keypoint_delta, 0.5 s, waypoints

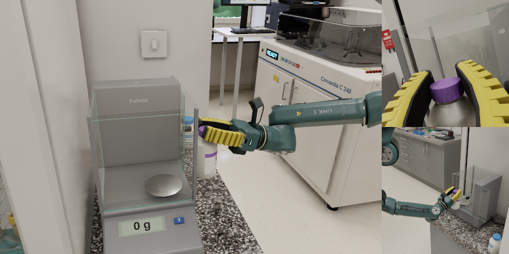R 31 298 624, -90 -29 -32, -33 0 94, 29. Camera 529, 1 43 90, 100 -2 0

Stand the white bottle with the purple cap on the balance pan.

R417499470489501527508501473
